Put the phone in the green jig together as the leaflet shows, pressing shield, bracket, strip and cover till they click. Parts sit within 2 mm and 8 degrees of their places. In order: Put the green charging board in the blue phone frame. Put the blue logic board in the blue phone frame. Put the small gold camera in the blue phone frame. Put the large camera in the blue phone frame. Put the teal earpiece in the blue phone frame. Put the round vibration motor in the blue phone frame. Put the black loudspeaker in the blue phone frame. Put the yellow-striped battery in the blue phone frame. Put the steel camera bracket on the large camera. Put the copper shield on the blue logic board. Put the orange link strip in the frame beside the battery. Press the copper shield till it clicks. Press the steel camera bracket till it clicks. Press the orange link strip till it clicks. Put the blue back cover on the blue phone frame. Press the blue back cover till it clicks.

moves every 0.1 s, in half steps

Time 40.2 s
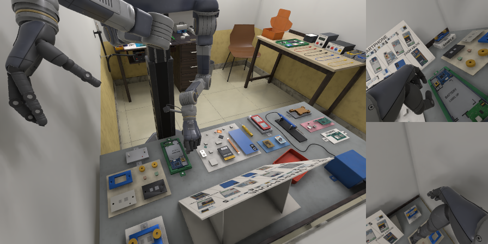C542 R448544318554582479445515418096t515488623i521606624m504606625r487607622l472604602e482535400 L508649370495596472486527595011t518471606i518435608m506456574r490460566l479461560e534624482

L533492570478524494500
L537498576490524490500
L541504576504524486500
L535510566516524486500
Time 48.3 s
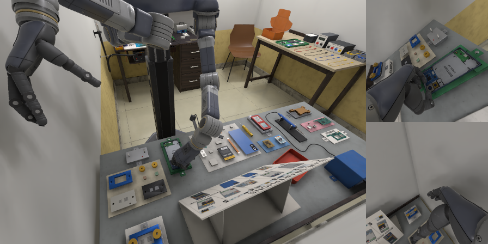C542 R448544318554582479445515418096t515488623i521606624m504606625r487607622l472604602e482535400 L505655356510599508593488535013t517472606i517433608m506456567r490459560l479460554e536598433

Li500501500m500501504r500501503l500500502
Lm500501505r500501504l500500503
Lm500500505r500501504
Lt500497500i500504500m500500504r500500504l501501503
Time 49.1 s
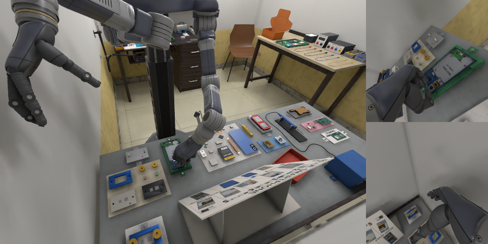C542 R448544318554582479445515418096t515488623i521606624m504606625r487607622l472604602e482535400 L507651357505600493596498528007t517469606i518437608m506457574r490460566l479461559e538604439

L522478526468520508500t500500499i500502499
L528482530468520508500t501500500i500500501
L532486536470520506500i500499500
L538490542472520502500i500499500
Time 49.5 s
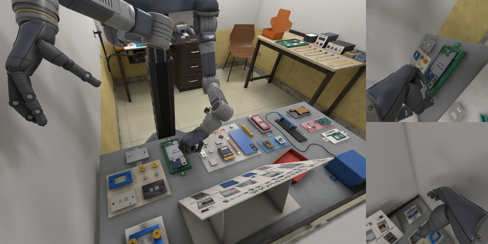C542 R448544318554582479445515418096t515488623i521606624m504606625r487607622l472604602e482535400 L512648362498596471599507514007t518469606i518437608m506457574r490460566l479461559e541613452

L551496553482524494500
L561502561496528486500
L555508555512526486500
L544512540526522488500
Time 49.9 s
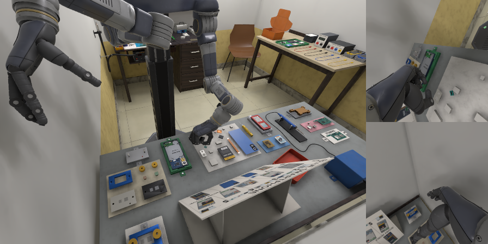C542 R448544318554582479445515418096t515488623i521606624m504606625r487607622l472604602e482535400 L525648375498595469600499493007t518469606i518437608m506457574r490460566l479461559e544616459

L536518530534520490500
L532524524534520492500
L524530518532520496500
L516530514528518500500
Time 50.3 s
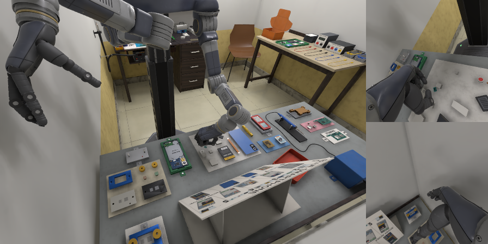C542 R448544318553582479445515418096t515488623i521606624m504606625r487607622l472604602e482535400 L531655381499600494597500477007t518469606i518437608m506457574r490460566l479461559e549610450

L508524508520514502500
L502516504510508502500
L500508502
hold
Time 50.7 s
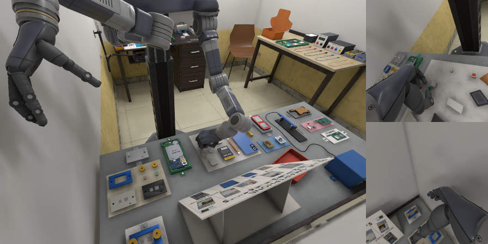C542 R448544318554582479445515418096t515488623i521606624m504606625r487607622l472604602e482535400 L531658381497600501596503472007t518469606i518437608m506457574r490460566l479461559e549606445

L498498502500500500500
hold
hold
L498504500
L498510500500498500500
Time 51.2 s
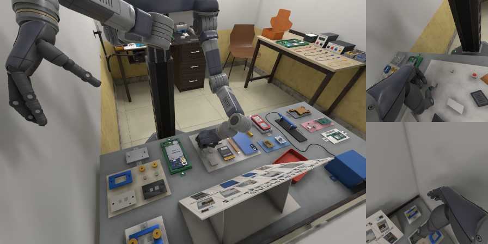C542 R448544318554582479445515418096t515488623i521606624m504606625r487607622l472604602e482535400 L531658381497600501596503472007t518469606i518437608m506457574r490460566l479461559e549606444

L498512500
L498510502
L500506502
L500506502
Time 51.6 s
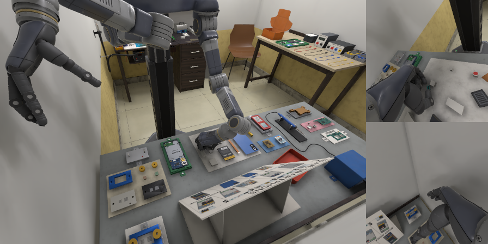C542 R448544318554582479445515418096t515488623i521606624m504606625r487607622l472604602e482535400 L531661381497600501596503472007t518469606i518437608m506457574r490460566l479461559e549606444

hold
hold
Lt499496500i500504500
Lt499495500i500505500
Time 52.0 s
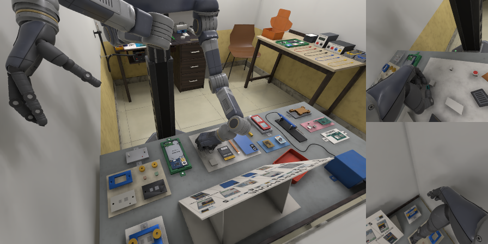C542 R448544318554582479445515418096t515488623i521606624m504606625r487607622l472604602e482535400 L531661381497600501596503472006t518468606i518437608m506457574r490460566l479461559e549606444

hold
Li501505500
Li500505500
Lt500502499i500502499
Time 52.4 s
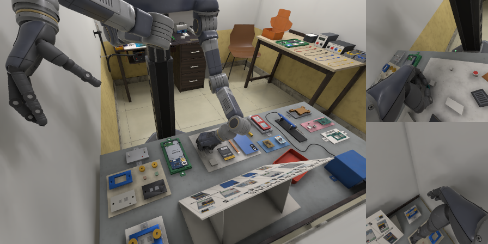C542 R448544318554582479445515418096t515488623i521606624m504606625r487607622l472604602e482535400 L531661381497600501596503472000t517465607i518442609m506457574r490460566l479461559e549606444

Lt501499498i501503498m500500498r500500497l500500498
Lm500500497
Lt501496498i501503498m500500497r500500497l501500497
L500494504i500503499m500500497r500500497
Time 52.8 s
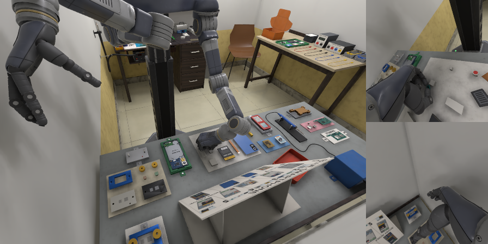C542 R448544318554582479445515418096t515488623i521606624m504606625r487607622l472604602e482535400 L531661381497600501596503472001t518466606i519443608m506457571r490460563l479461557e549606444

L500488504m500500497r500500497l501499498
L500484502m500500497r500500497l500500498
L498482502i501504498m500500497r500500497l500500498
L498480502
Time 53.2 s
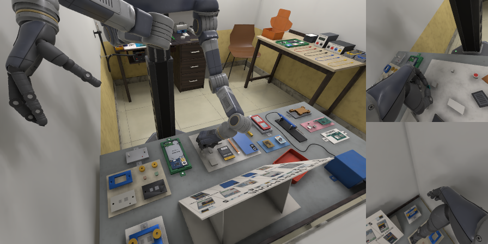C542 R448544318554582479445515418096t515488623i521606624m504606625r487607622l472604602e482535400 L531658381497600501596503472001t518465606i518443608m507457568r490460560l479461554e549606444

L500480502t500496499m500500497r500499498l500499498
hold
hold
L500498504m500499499r499499499l500499499
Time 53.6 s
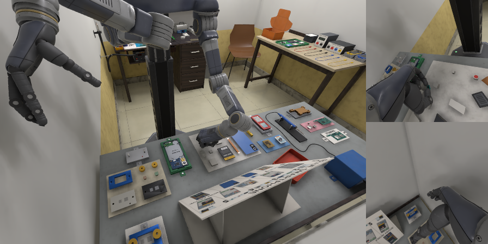C542 R448544318554582479445515418096t515488623i521606624m504606625r487607622l472604602e482535400 L531656381497600501596503472001t517465606i519443608m507457565r491459558l479460553e549606444

hold
hold
L498494502496490500500
L498490502492480500500
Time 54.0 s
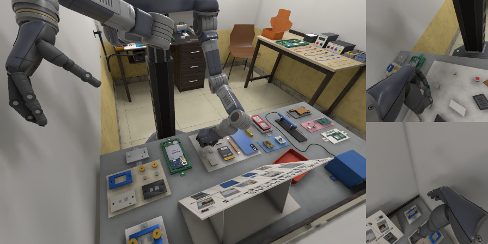C542 R448544318554582479445515418096t515488623i521606624m504606625r487607622l472604602e482535400 L531655381497600499597502478001t517465606i519443608m507456564r490459557l478459552e549607446

L498488502490474502500
L494486502488468504500
L492486500486466504500
L490488500486466504500
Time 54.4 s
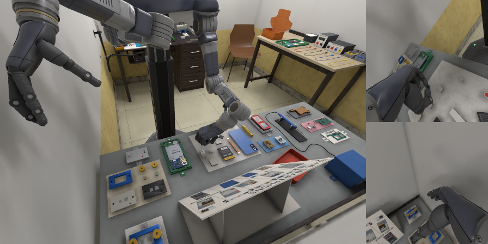C542 R448544318554582479445515418096t515488623i521606624m504606625r487607622l472604602e482535400 L530652380496599489600504501001t517465606i519443608m507456564r490459557l478459552e547614455

L488488498486466504500
L486490496486468506500
L486490496486468508500
L484490496486468508500
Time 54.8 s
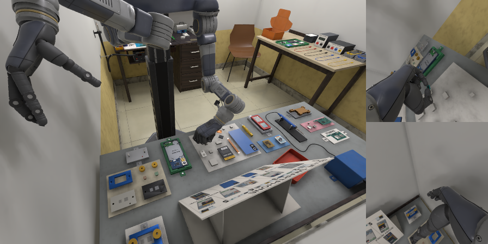C542 R448544318554582479445515418096t515488623i521606624m504606625r487607622l472604602e482535400 L527650379496597477596510526001t517465606i519443608m507456564r490459557l478459552e542619465

L482492494486468508500
L480494494488468508500
L480494494488468510500
L478494492488468512500
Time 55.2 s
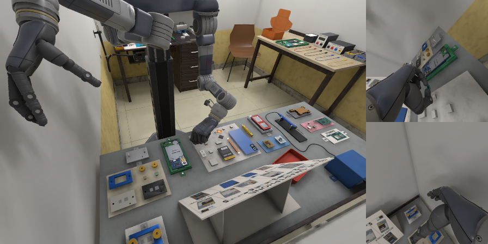C542 R448544318554582479445515418096t515488623i521606624m504606625r487607622l472604602e482535400 L522649376496594467586520548001t517465606i519443608m507456564r490459557l478459552e537622475

L478496490490468512500
L478498490492466512500
L476498490494466514500
L476498488498468516500
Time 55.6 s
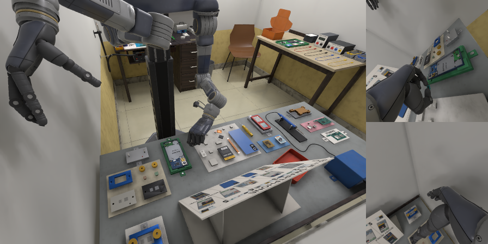C542 R448544318554582479445515418096t515488623i521606624m504606625r487607622l472604602e482535400 L517648373496592462568530567001t517465606i519443608m507456564r490459557l478459552e534624482

L476498488500468516500
L474500488502468516500
L474500488506468514500
L476502488508468514500
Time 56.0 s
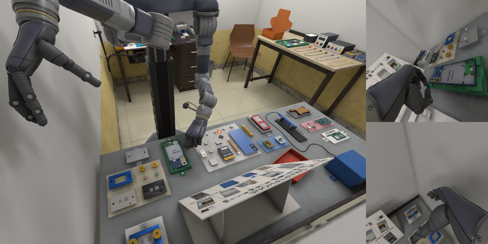C542 R448544318554582479445515418096t515488623i521606624m504606625r487607622l472604602e482535400 L512648370495593464546534582001t517465606i519443608m507456564r490459557l478459552e532624485

L478504488508468514500
L478504488510468512500
L478504488512466510500
L480504488510466510500
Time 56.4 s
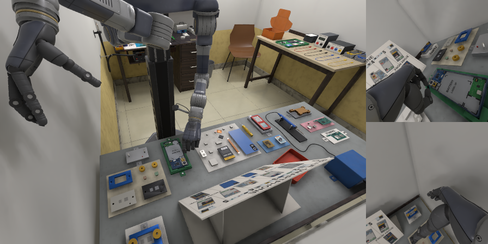C542 R448544318554582479445515418096t515488623i521606624m504606625r487607622l472604602e482535400 L507650367494595470521531593001t517465606i519443608m507456564r490459557l478459552e532624482

L482508490510466508500
L484508492510464506500
L484510494508464504500
L486510494506464504500
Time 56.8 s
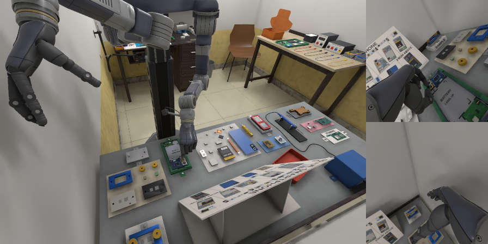C542 R448544318554582479445515418096t515488623i521606624m504606625r487607622l472604602e482535400 L504652365498597475494525597001t517465606i519443608m507456564r490459557l478459552e530623477

L488512494506464502500
L492512494506464498500
L494512498506466498500
L496512500504470498500t501496498r500499500
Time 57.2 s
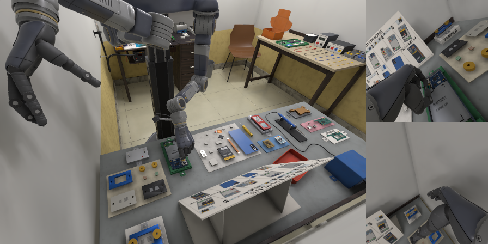C542 R448544318554582479445515418096t515488623i521606624m504606625r487607622l472604602e482535400 L502655364504598480469520593001t517465606i519443608m507456564r490459557l478459552e527621470

L498510500504480498500
L498508502502490498500
L500506502
hold
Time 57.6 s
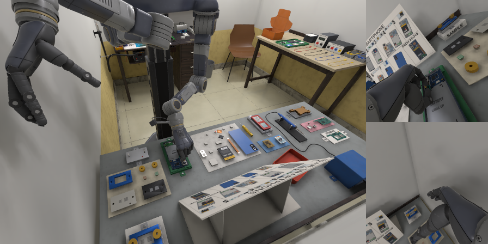C542 R448544318554582479445515418096t515488623i521606624m504606625r487607622l472604602e482535400 L502657364507598481462520591001t518465606i519443608m507456564r490458557l478459552e525620468

L500498502500500500500
hold
Lt501497498
L502500504500500502500t501497499i500503499m500500501l500500501
L504502504500500504500t501498499i500502499m500500502r500500501
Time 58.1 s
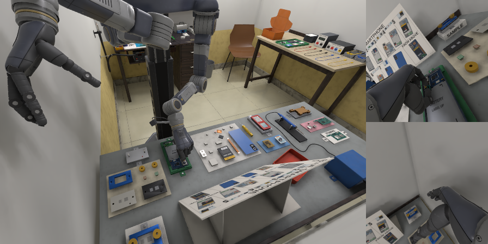C542 R448544318554582479445515418096t515488623i521606624m504606625r487607622l472604602e482535400 L502657364506598482462519591001t518466606i519443608m507456565r490458557l478459552e525621468

L504502504m500500503r500500502l500501502
Lt500499499m500500502
Lt500499500i500501500m500500499r500500499l501500500
L500500502t500501500i500499500l500499499
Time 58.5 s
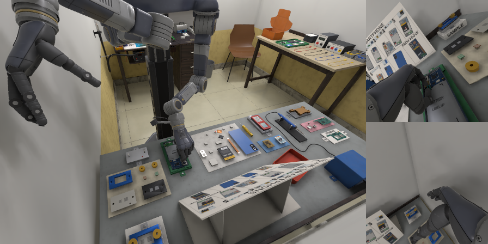C542 R448544318554582479445515418096t515488623i521606624m504606625r487607622l472604602e482535400 L502658364505598482462519591001t518466606i518443608m507456566r490458559l478459553e526621468

Lt500502500i500497500
Lt500504500i500496500
Lt499502500i499495500m500501503r500501502l500500502
Lm500500506r500503503
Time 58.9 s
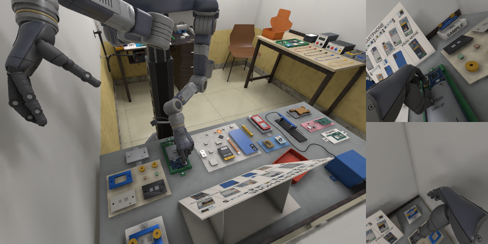C542 R448544318554582479445515418096t515488623i521606624m504606625r487607622l472604602e482535400 L502658364505598482462519591006t518469606i518439608m507457566r490459559l478459553e526621468

Lm500500506r500501506l501502504
Lm500500506l501501503
L500492502m500500502
L500486502m500500502r500500502l500500502
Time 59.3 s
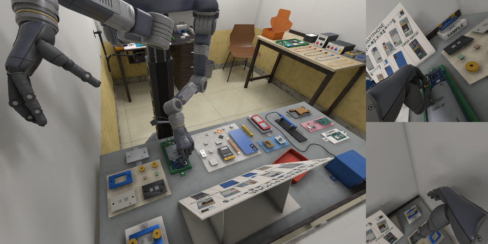C542 R448544318554582479445515418096t515488623i521606624m504606625r487607622l472604602e482535400 L502657364505598482462519591007t518468606i518437608m507457572r490459564l479460557e526621468

L500484502m500500502r500500502
L502486502r500500502
Ll500500501
hold
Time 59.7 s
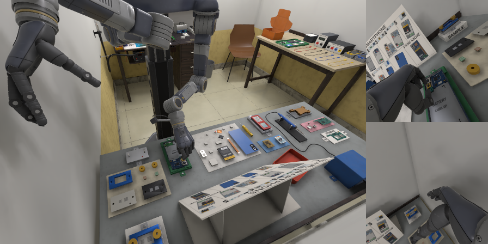C542 R448544318554582479445515418096t515488623i521606624m504606625r487607622l472604602e482535400 L502655364505598482462519591007t517468606i518437608m507457574r490460566l478460559e526621468

hold
L500484502l501501501
L500468502
L500462502
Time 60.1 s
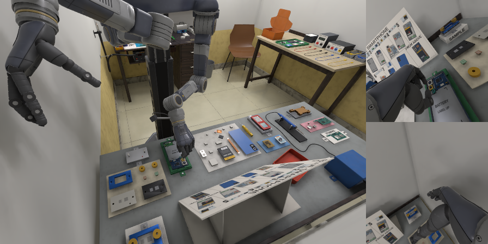C542 R448544318554582479445515418096t515488623i521606624m504606625r487607622l472604602e482535400 L502651364505598482462519591007t517468606i518437608m507457574r490460566l479461560e525620467

L500466502
L500480502
hold
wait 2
Lt512494502i500495503m499500502r500500501
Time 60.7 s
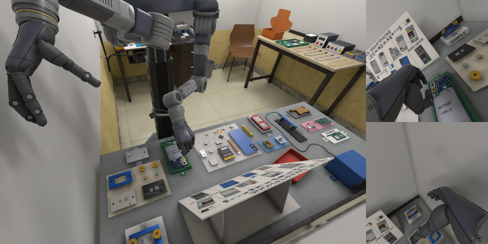C542 R448544318554582479445515418096t515488623i521606624m504606625r487607622l472604602e482535400 L502647364505598482462519591007t517468606i518437608m507457574r490460566l479461560e525620466

Lt534478500i497464510m498488532r500500517l500501504
Lt545461489i504435501m495445551r496474548l496493529
Lt536448475i506431487m498400530r492422547l488459544
Lt510447467i508458483m500401496r492402518l477425526
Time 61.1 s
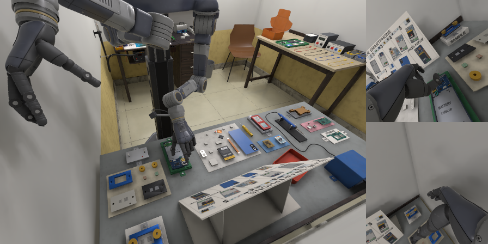C542 R448544318554582479445515418096t515488623i521606624m504606625r487607622l472604602e482535400 L502647364505598482462519591019t557443605i517389617m504430620r489452600l481459577e525620466

Lt493461473i507485489r496423489l482427501
Lt488479484i505493493m501488492l495452483
Lt493496498i500504505m500507506r501490491l500484488
Lt497515510i492536523m499547521r501518511l502503502
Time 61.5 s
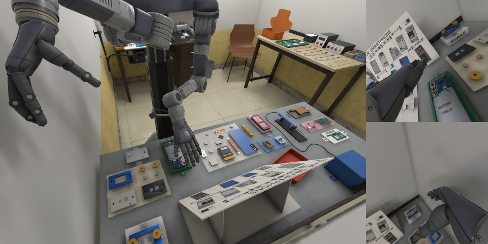C542 R448544318554582479445515418096t515488623i521606624m504606625r487607622l472604602e482535400 L502647364505598482462519591025t557396573i526360600m504354609r482360603l459380589e525620466

Lt491531515i490571528m500588500r504570513l507541516
Lt479543510i495583516m502590468r507596480l515574497
Lt469545498i499555503m503559453r506577454l516571469
Li501529496m502520467r504533452l506541457
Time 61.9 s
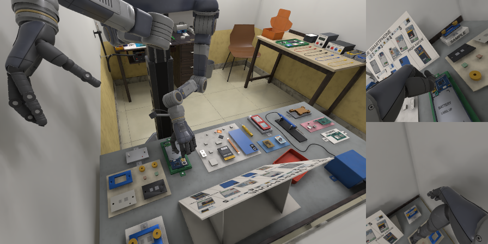C542 R448544318554582479445515418096t515488623i521606624m504606625r487607622l472604602e482535400 L502647364505598482462519591000t538437586i517442627m505452590r489455591l472451590e525620466

Lt485517494r501505476l504510472
Lt493504496i500504499m500501493r500500492l504500490
Lt497502498r500500497l502500497
L498498504492502496500
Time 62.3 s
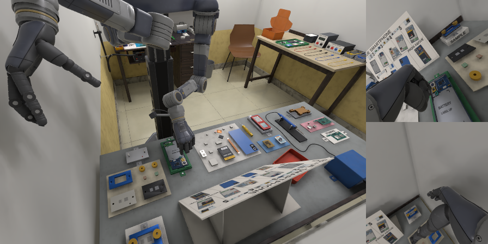C542 R448544318554582479445515418096t515488623i521606624m504606625r487607622l472604602e482535400 L502647364505598482462519591000t523455581i517451625m506456576r490460567l477461561e525620466

L496500508484504492500t498501500
L496512510480504490500
L496522508478504490500
L496528506486504492500
